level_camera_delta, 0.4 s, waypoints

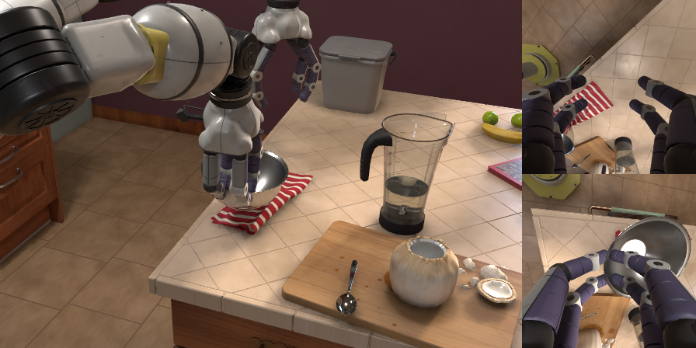R -41 688 1179, 3 98 19, 24 -19 95, 0, tips 30 -10 231, 29 13 232, -29 15 233, -29 -8 231. L 62 628 1601, -1 100 -1, 88 2 48, 110, tips 29 74 235, 29 -62 234, -29 -63 235, -29 62 235. Camera 816, 1 48 88, 100 -2 0

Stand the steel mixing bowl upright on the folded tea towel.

R523520564502499498500t498524486i501465480m501462478r501525488 L500500499501500499465t500481500i500519488m500519491r500481488
